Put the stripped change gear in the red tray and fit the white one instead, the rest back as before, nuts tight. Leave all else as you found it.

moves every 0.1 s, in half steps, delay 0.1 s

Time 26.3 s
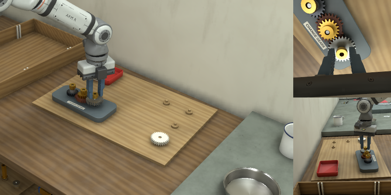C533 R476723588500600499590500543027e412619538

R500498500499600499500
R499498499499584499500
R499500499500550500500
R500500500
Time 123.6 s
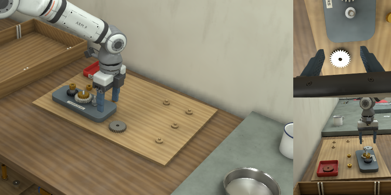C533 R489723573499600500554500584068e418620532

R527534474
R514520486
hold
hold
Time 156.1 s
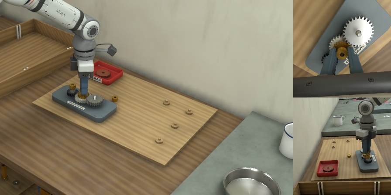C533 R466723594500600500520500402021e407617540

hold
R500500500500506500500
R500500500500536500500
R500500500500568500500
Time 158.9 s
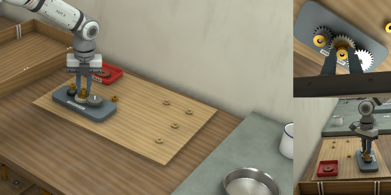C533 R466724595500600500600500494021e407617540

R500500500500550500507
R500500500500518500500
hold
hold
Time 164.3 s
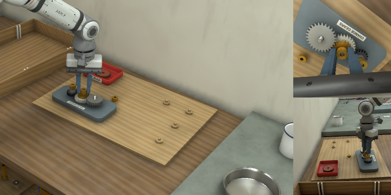C533 R466724594500600500401500512021e407617540

R500500500500610500500
R500498500500610500500
R500498500500612500500
R500498500500612500500
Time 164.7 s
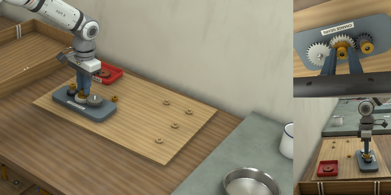C533 R466724594500600500434500575021e407617540

R500498500500610500500
R500498500500610500500
R500498500500610500500
R500498500500612500500
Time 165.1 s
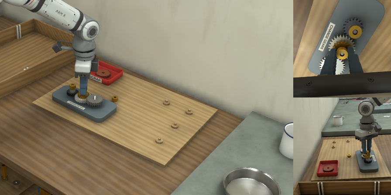C533 R466724594500600500511500599021e407617540

R500498500501612501500
R500498500501610501500
R500498500500610500500
R500498500499612501500
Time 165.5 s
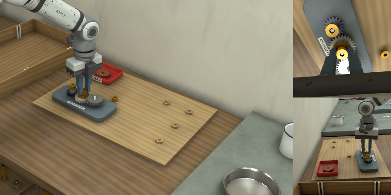C533 R466724594500600500581500559021e407617540

R500498500499610501500
R500498500500602500500
R500500500500588500511
R500500500500554500500
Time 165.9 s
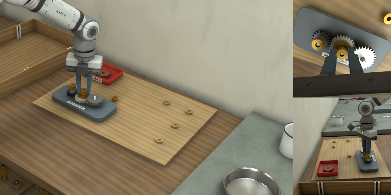C533 R466724595500600500599500486021e407617540

hold
hold
hold
hold
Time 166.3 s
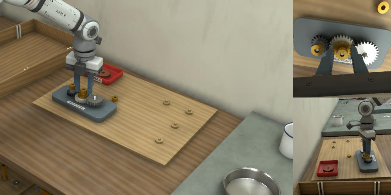C533 R466724595500600500596500471032e407617540

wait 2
R500492500500494500500
R500486500500484500500
R500480500500462500500
R503480500500440500500
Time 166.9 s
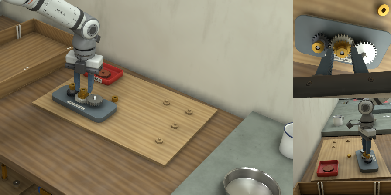C533 R466722595500600500598500479032e407617540

R508488503500422500500
R517498506500412500500
R531502512500408500500
R545500518500406500500
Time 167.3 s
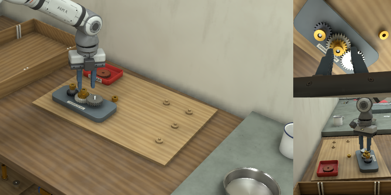C533 R468720596500600500592500538032e407617540

R559500524500406500500
R567502527500406500500
R567514527501406499500
R560526525501408499500
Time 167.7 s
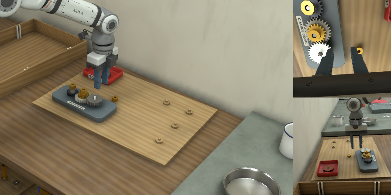C533 R481720601500600500546500589032e415624544

R548536518500416500500
R535542513500428500500
R520534509501452499500
R510518504501476499500
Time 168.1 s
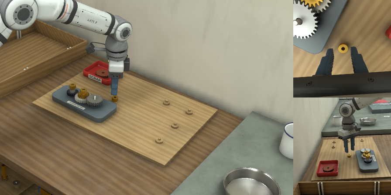C533 R491729605500600499489500599032e424635549

R503506500
R500502500500498500500
hold
hold
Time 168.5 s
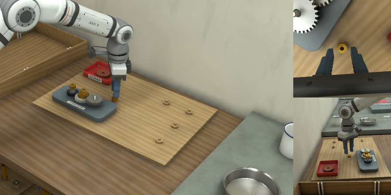C533 R492730605500600500483500598032e425636550

R499504499
R499510499
R500520500
R500528500
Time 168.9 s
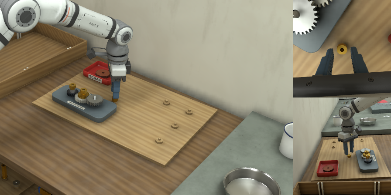C533 R492732605500600500483500598032e425637551

R500524500
R500514500
R499506499
hold
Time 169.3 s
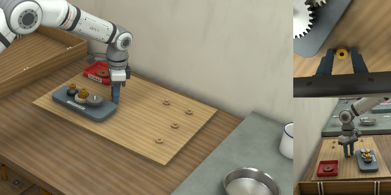C533 R492736605500600500483500598032e426638551

hold
R500498500500500500478
hold
hold
hold
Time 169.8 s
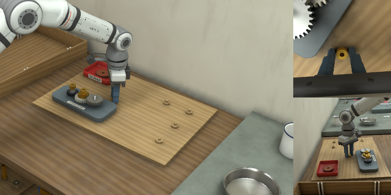C533 R491736605500600500483500598023e426638551

hold
hold
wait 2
R500496500500494500500
R500492500500484500500
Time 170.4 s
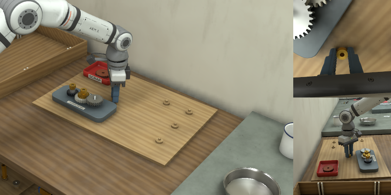C533 R491736605500600500482500598021e426638551

R499478499500462500500
R496464496500440500500
R490450490500422500500
R485442481500412500500
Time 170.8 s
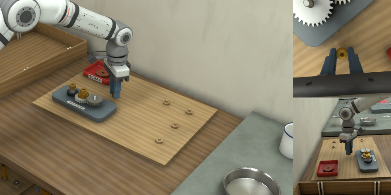C533 R491731604500600500450500587021e425636550

R476444473500408500500
R467454465500408500500
R462470461500406500500
R461484460500406500500
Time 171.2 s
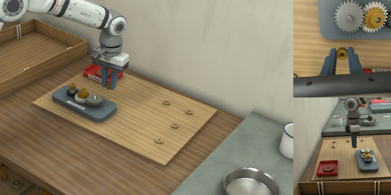C533 R484719597500600500404500526021e417625543

R462492461500406500500
R467496465500408500500
R474498473500416500500
R482500481500430500500
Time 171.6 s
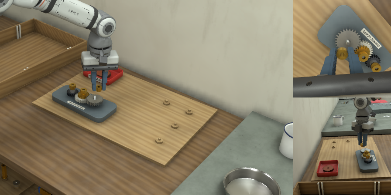C533 R477718590500600500406500467021e412619539

R490500490500452500500
R496500496500474500500
R499500499
hold
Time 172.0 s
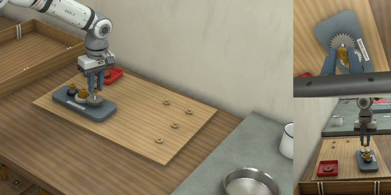C533 R476718588500600500420500440021e410617537

R500498500500500500500
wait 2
R500500497500494500500
R500502497500484500500
R500506497500462500500
